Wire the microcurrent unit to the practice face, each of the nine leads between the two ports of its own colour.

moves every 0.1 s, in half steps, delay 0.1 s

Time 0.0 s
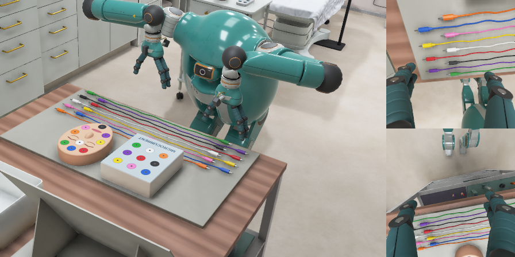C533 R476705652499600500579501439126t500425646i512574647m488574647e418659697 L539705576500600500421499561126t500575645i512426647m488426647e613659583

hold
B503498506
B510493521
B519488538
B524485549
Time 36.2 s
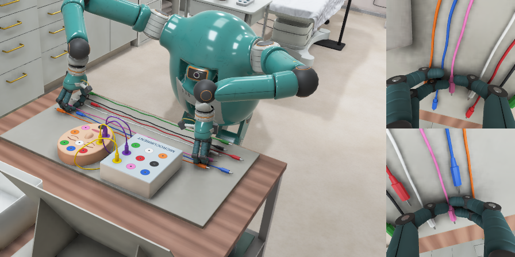C533 R409729626487599500437492423004t500488629i512505630m488514631e402649695 L525730561507599489530509595009t500513628i512482628m488492629e594661579

Ri500500501 Lt500492496
Rt500505498i500498498m500496498 Li500507499
Rt500509496i500495497m500493497
Rt500510495i500492496m500491496 Lt500492496m500508497
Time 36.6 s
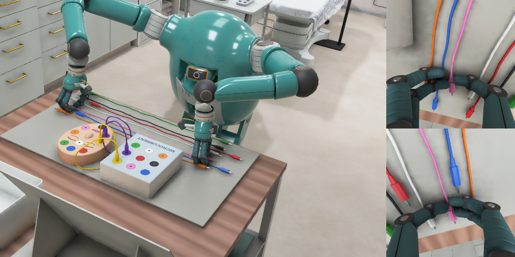C533 R409729626487599500437492423002t500489628i512504629m488513630e402649695 L525730561507599489530509595008t500512628i512482628m488492629e594661579

Rt500509495i500492496
hold
Ri500491496
hold
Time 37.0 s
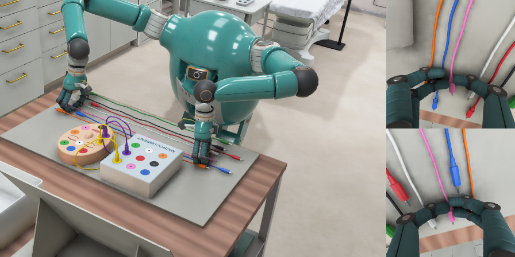C533 R409729626487599500437492423000t500490628i512504629m488511630e402649695 L525730561507599488530509595008t500512628i512482628m488492630e594661579

hold
hold
R500498502t500511493i500489494m500490495 L500506504502500500500t500489493i500509497m500511494
R500488502498500498500t500512493 L500496504502498502500t500488493i500510497
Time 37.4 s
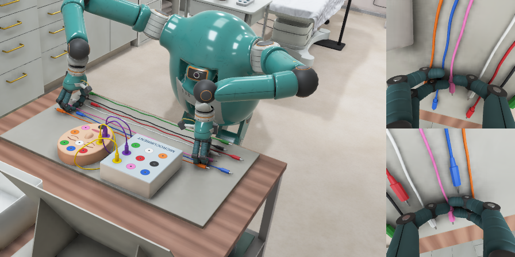C533 R409729626487599500437492423000t500490628i512504630m488511630e402649695 L525730561506599489530509595007t500512628i512483628m488491630e594661579

R502468500491504491500t500511493m500491495e499488528 L497476506503494508500m500512494
R502452498486506484500t500509495i500491495m500492496 L496454504502490518500t500489493i500505499m500512495
R504440496480508480500m500493496 L494434499501486526500t500492496i500500502m500510497
R505434492477510475500i500491495 L491422495503484528500t500494497i500497503m500508498
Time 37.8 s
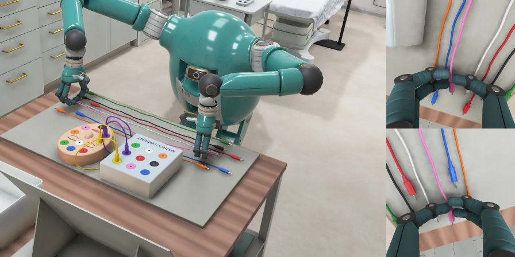C533 R410722625495600493434491426000t500491628i512503630m488511630e402647700 L524723562497599490524510597002t500511629i512491626m488491630e598660580

R505430489475510475500t500508496i500492496m500493497 L485418492500484532500i500498502m500509497e538476518
R504432484475510475500t500506497i500494497m500495498 L481422488498484532500t500493496e534478518
R504432480475512475500t500503499i500496498m500497499 L478422481496486532500e526482515
R505438476474512477500i500497498m500497499 L473428475494488532500e521486512
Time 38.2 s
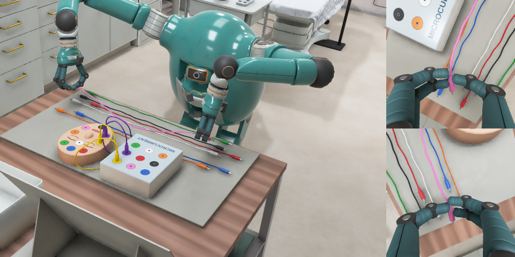C533 R411706622512596474426491433000t500490629i512503631m488511631e401647711 L520705559475596488509514599004t500511630i512489628m488491631e606655584

R503440470474512479500 L467434468492488533500
R502444464474512479500i500496498 L462442462492488533500
R501450456472512479500 L459448455490488533500
R502456450472512479500 L453456448490488533500
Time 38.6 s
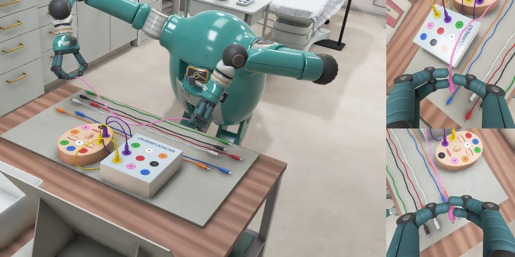C533 R412692613525584451418491443001t500490629i512504631m488512631e401648716 L511689550452585478494522597004t500511630i512489628m488491631e609653585

R504462446472514479500 L450464446490488533500t500492495i500501499m500510495
R509468441472514479500 L448468446490490533500
R513474439472514481500 L444472447490492535500t500491494i500502499m500511495
R521478440470514483500e499500488 L441476449492492535500t500490493i500503499m500512494
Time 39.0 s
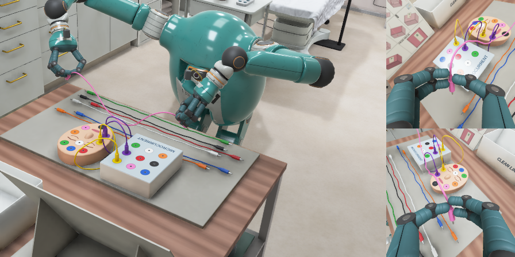C533 R414684600530568433412494454001t500490629i512504632m488512631e400649714 L499681538435569468480525595003t500511630i512490628m488491631e605656583

R531488441470514483500e499500488 L435480452494494536500t500488492i500503499m500514493
R537498444470514483500 L432488458494496536500t500487491i500504498m500515492
R540514448470514483500t500504498i500495497 L427506466494498536500t500485490i500505498m500516492
R542526452470514483500m500496498 L425520473496498536500
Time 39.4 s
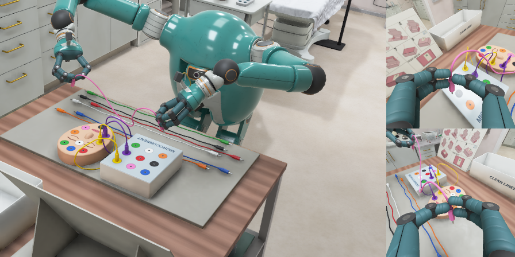C533 R421683588530549418407496463001t500490629i512504632m488511631e400650711 L486678529422551464472523593001t500510630i512492627m488491631e600660581

R537542462470514484500t500505497i500494496 L434542480498500538500m500517491e471544487
R530556467470514484500m500495497 L445560486498502538500t500485489i500504498e475558487
R521564476468514484500t500506496e489548469 L463568490500504536500e483570490
R512566483470512484500t500507496i500493496 L477566493502506534500t500486490i500503498m500517492e492568497
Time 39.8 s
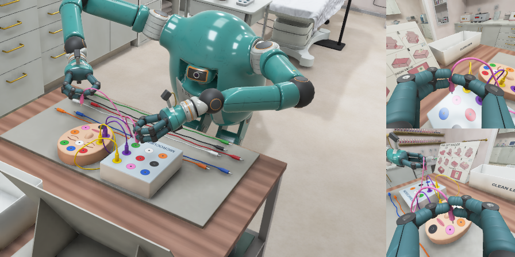C533 R428692580526526407404501473001t500490629i512504632m488511631e399653705 L472688526411527464467515593001t500510630i512493627m488491632e593670577

R503552492475512489500m500494497 L489550495501504528500t500487491i500503499m500516493e494544497
R502534496483508492500 L496536498500502520500t500490493i500500501m500513494e492520497
R502514498 L500516500t500492495i500499501m500512495e496504500
R500504500 Lt500491494e498500500
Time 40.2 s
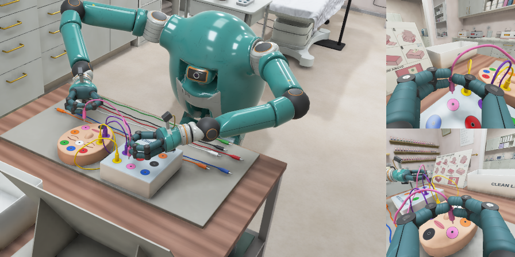C533 R429702578521509403402505480000t500490629i512503632m488511631e397664700 L470697525406510467468509594001t500510631i512493628m488492632e591680576

R500500500498500500500 L500502500500500500500
hold
hold
hold
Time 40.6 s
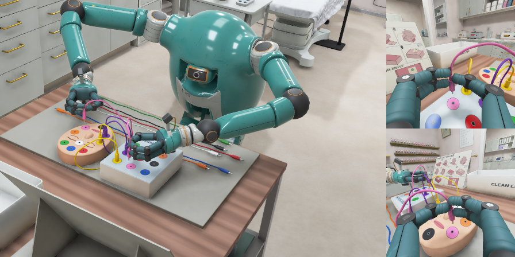C533 R429702578521508402402505480000t500490629i512503632m488511631e397665700 L470698525406510467467509594002t500511631i512492629m488491633e591680577

R500500500
R500506500502500500500 L500504500500500496500
R502514502502500498500 L500512502499502490500
R502518504502500496500 L500518504500502486500
R502520502502502496500 L500518502500502484500
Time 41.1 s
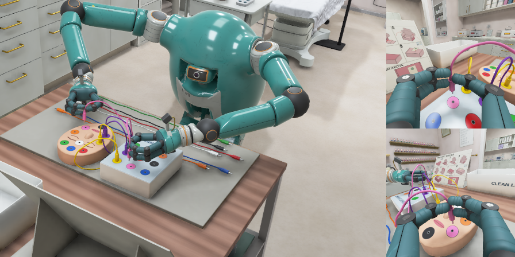C533 R429703578521509403402505480000t500490629i512503632m488511631e397666699 L470699525407513467468510594002t500511631i512492629m488491633e591678576

R502520502 L502520500500500486500
R500520502502500498500 L502516498
R500518500 L502520500e500512498
R500516498 L500518502e498516496
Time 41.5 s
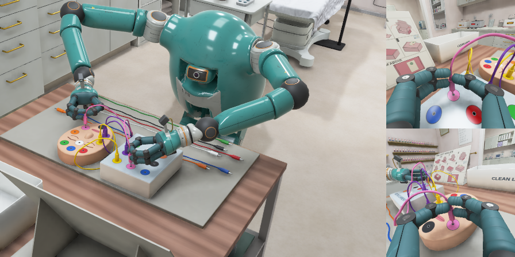C533 R430708579520510403402507481000t500490629i512503632m488511631e397667699 L470703525408521467470513594002t500511631i512492629m488491633e589672576

R500514500500500500500 L500514500e500512498
Rt500508495i500492495m500493497 Lt500489493i500501499m500513493e500508498
Rt500510494i500491494m500492496 Lt500488491i500503498m500514492
R500510500t500511493i500490493m500491495 Lt500487491i500504498m500515492
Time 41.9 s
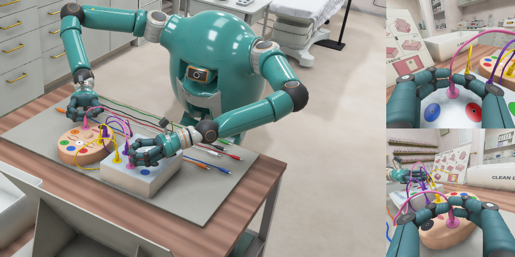C533 R430709579520509402402507480000t500490629i512503632m488511631e397669698 L470705526408521467470513594002t500510631i512492629m488491633e589674576

Rt500513492i500489492m500490494 Lt500486490i500505498m500516491
Rt500514491i500488491m500488493 Lt500484488i500505497m500518490
Rt500514490i500487491 Li500505497
Rt500514490 Lt500484488e498488500
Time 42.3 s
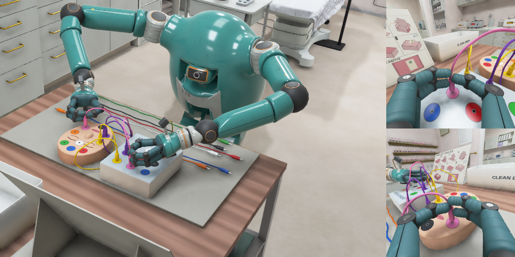C533 R430709579520509402402507480000t500490629i512503632m488511631e397669698 L470705526408521467470513594001t500510631i512493628m488492633e589674576

Li500505497
R500516500 L500512500
R500522500 L500518500
R500530500 L500526500
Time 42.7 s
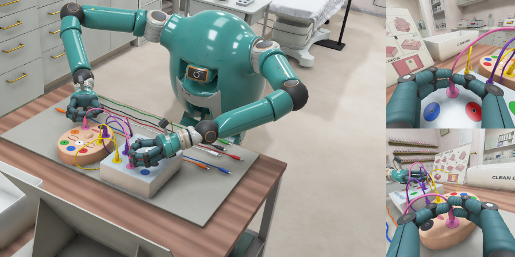C533 R430709579520509402402507480000t500491629i512503632m488511631e397669698 L470705526408521467470513594000t500510631i512494628m488492633e589673576

R500538502 L500538498
R498546504500500498500 L500546498502500500500
R498552504498500498500 L500550498500502502500e504536500
R498548500506500499500 L498550496502502496500e500522500
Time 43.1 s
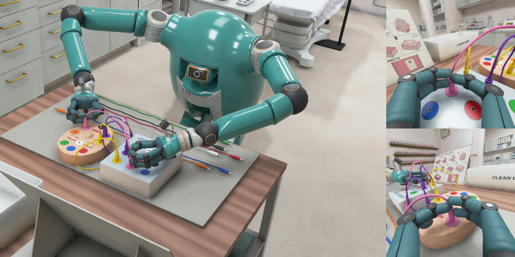C533 R430711579520506402402507480000t500491629i512503632m488511631e397671697 L470707526407518467469513594000t500510631i512494628m488492633e589677576

R498550496520498502500 L494550495508500485500e484482498
R498536496 L497534494e484472498
R498514500508500499500 L499512494503500494500t500484488e502494500
R498504500502500496500t500511492i500491493m500490494 L498502496500500500500t500487490i500503498m500515491e510510499
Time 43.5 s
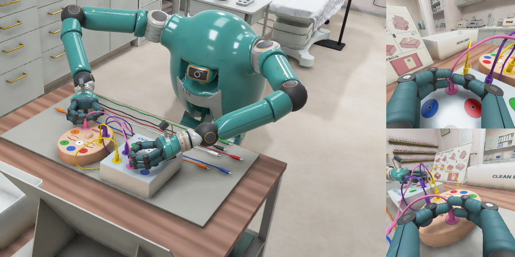C533 R430711579520509403402506480000t500491629i512503631m488511631e397670697 L470707527408521468470513595000t500510631i512494627m488491633e588674576

R498500500t500502497i500501497m500497497 L500500496t500496495i500497501m500505495e506506501
Rt500494500i500511499m500503499 L500498498t500506499i500491503m500495498
R500500500t500492501i500513499m500505499 Lt500508500i500490503m500492499
Rt500491501i500512500m500506500 Lt500508500i500491503m500492499
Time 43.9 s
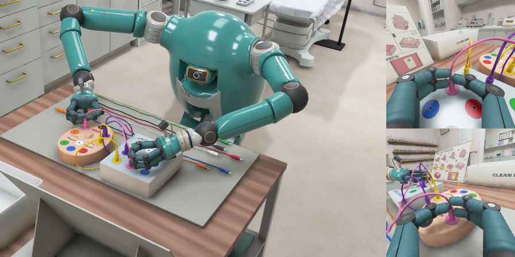C533 R430711579520510403402508480003t500489628i512506630m488512630e396670698 L470707526408522468470513595004t500511630i512491628m488490631e589675576

Rt500496501i500506501m500504501 Lt500505499i500496501
Rt500499500m500501501 Lt500501499m500498500
hold
R497500508502500502500 L506500505500500498500
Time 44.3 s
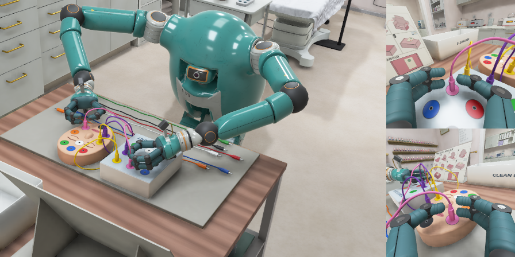C533 R430711579520510403402508480018t500482630i512517631m488517631e397670698 L470707526408521468470513595018t500518629i512483631m488483630e589675576

R496496520504498502500 L515498508498500496500e526536505
R495486530512494503500 L529490509495498487500e538542504
R492476533517490506500 L537478510492498481500e538510506
R495460530523486511500 L533448512489500477500
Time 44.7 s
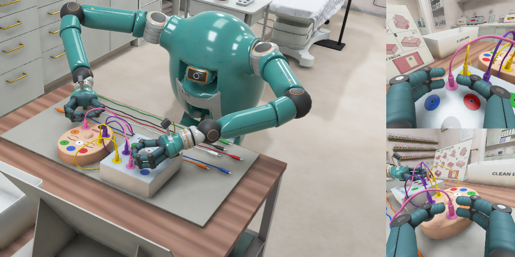C533 R429710582522515404403507479017t500482629i512517631m488516631e396668702 L473706527409526467470516594018t500518629i512483631m488483631e594680577

R495456524531484514500 L529440513491500469500
R494446517533484514500 L529424513492502467500
R494448515533484514500 L533428514494504467500
R498448518530482516500 L544444523496506467500
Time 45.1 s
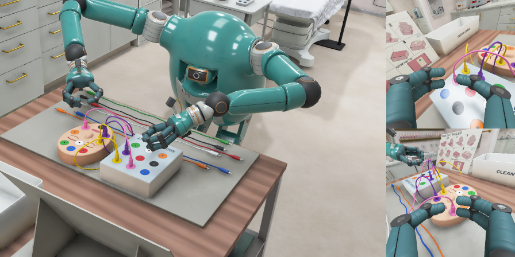C533 R427699589531539413405503468017t500482629i512517631m488516631e397659711 L481691530417544465476530592018t500518629i512483631m488483631e599666579

R500448520532482516500 L559464533498506468500
R503458530532482516500 L566482540500508468500
R505470541530482517500 L570490540502508468500
R505484547530482517500 L570498540502510468500
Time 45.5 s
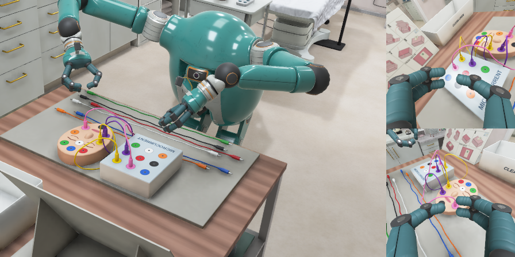C533 R427690593535559427409501458017t500482629i512517631m488516631e398655710 L492684536427559467487536593018t500518629i512483631m488483631e604659582

R505494549530482517500 L568502540504510468500
R509506549530480519500 L566508540506510468500e524478517
R507512549528480521500 L566514538506512468500
R507520547528482521500 L564522537506512468500
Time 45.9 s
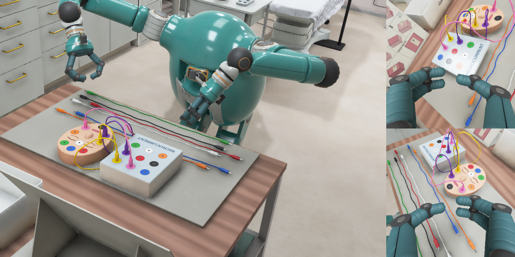C533 R429689606534579449417499444017t500482629i512517631m488516631e400651709 L510685546442578474505535594018t500518629i512483631m488483631e613654587

R507528543528482521500 L562532537506510468500
R506532539526480523500 L561536533504510468500
R504536537523480525500 L559542533504512468500
R504540537521480525500 L557546531504512468500
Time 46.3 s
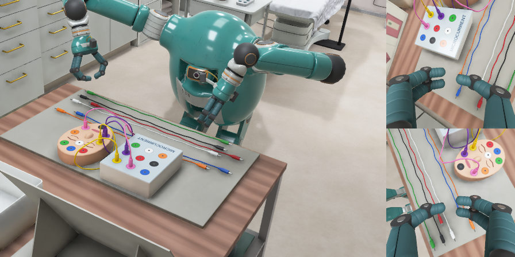C533 R429694615526591468425498434017t500482629i512517631m488516631e400650706 L522691553458589480518530594018t500518629i512483631m488483631e616653589

R504540535521480527500 L553548530504510468500
R504542533521480527500 L551552528504510468500
R505544529519480528500 L549556528504510468500
R505546529517480528500 L547558525504510468500e498504498
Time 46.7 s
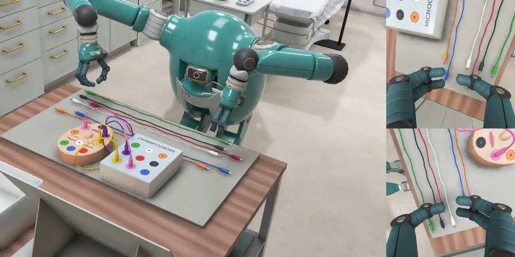C533 R430703623511598486437496423017t500482629i512517631m488516631e401649702 L535702560479597485532521592018t500518629i512483631m488483631e618654590

R505546529515480528500 L545556525502512468500e498502498
R503542527511482525500 L536548520501510472500e494502495
R503536523508486521500 L526538515500508478500
R500524514 L513522510502504486500
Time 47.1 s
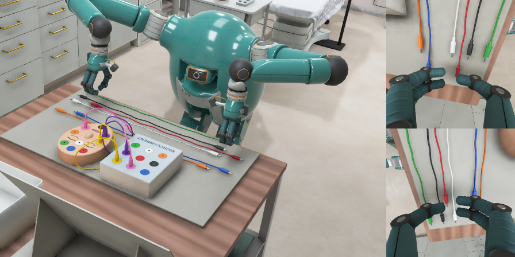C533 R430713630490599497451493413017t500482629i512517631m488516631e401650697 L546715566502599487544511589018t500518629i512483631m488483631e618655589

R499510506502498502500 L504508502501502494500
L500500500
R500500500500500500500
L500500500
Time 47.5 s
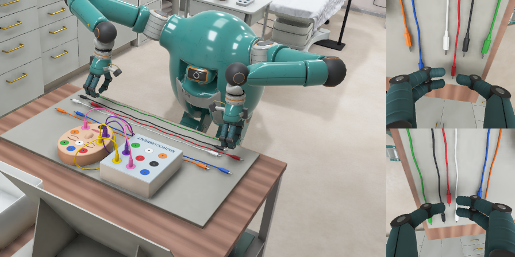C533 R430715631487599498453492412017t500482629i512517631m488516631e401650697 L547717567506599488546508588018t500518629i512483631m488483631e617656589

R500514500 L500516500
R500534500 L502534500
R500544498 L502544500500502500500
R500544498e499508492 L502544498
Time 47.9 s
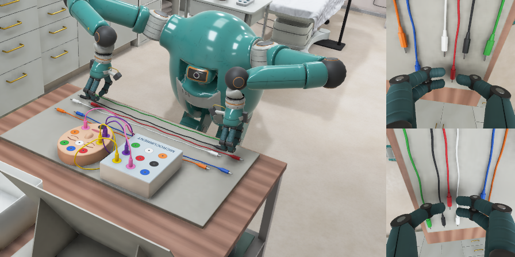C533 R430720631487599498453492412017t500482629i512517631m488516631e401651696 L547721567506599488546508588018t500518629i512483631m488483631e617657588

R500540500 L500540500500502500500
R500534500 L500534500
R500526500 L500526500
R500518500 L500518500
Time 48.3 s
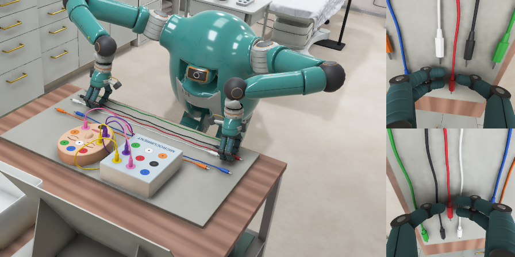C533 R430729631487599498453492412017t500482629i512517631m488516631e400654694 L547729567506599487547508588018t500518628i512483630m488483631e617660587

hold
R500510500i500499500 Lt500500502i500501501
Rt500505501i500500501m500495500 L498514498t500496502i500504501m500505500
Ri500500501
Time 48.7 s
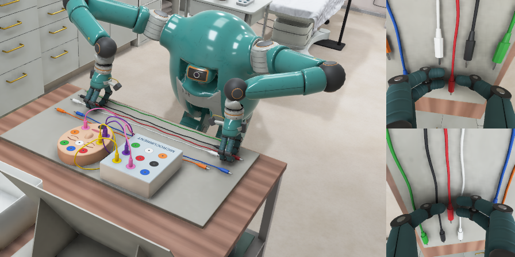C533 R430729631487599498453492412017t500483629i512518630m488516631e400654695 L547730567505599487547509588017t500517628i512483630m488484631e617660587

Rt500502501m500494500 Lm500505500
Rt500498500i500499500m500494500 Li500505501m500505500
Rt500499500i500499500m500499500 Lm500505500
Rt500503498i500497499m500498498 Lm500505500
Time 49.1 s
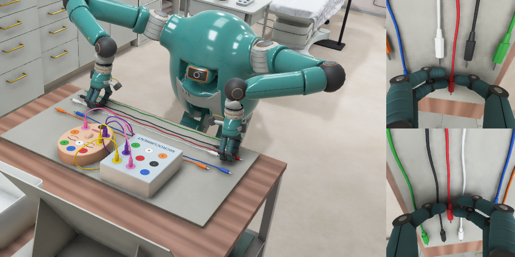C533 R430729631487599498453492412013t500484629i512519630m488510631e400654695 L547729567505599487547509588011t500515628i512484630m488489631e617660587

Rt500508497i500494498m500496497 Lt500502501i500505500m500503500
Rt500511495i500491497m500493496 Lm500500499
Li500505500
R500506500502500500500t500508496m500493497
